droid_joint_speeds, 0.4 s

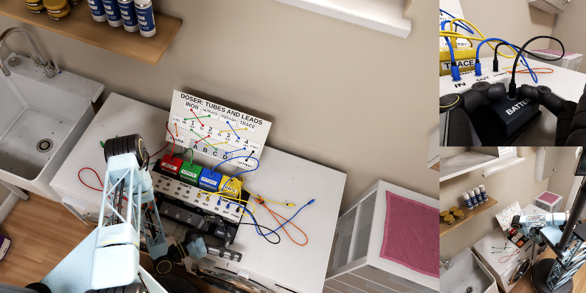R joints -48 100 -8 123 -108 97 -47, 498 0 62, 93 -38 1, -38 -93 1, 20, tips 0 -23 158, 30 124 158, 0 20 160, -30 124 158. Torso joints 761. Base. Camera 169 -161 1401, 39 28 -88, 64 -76 5

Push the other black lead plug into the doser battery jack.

[-0.19, -0.15, 0.16, 0.24, 0.27, -0.04, 0.09, 0.87, 0.000, 0.000, 0.000, 0.000, 0.003, -0.004, 0.000, 0.000, 0.000, 0.000, 0.000, 0.000, 0.004, 0.000, 0.000, 0.000]
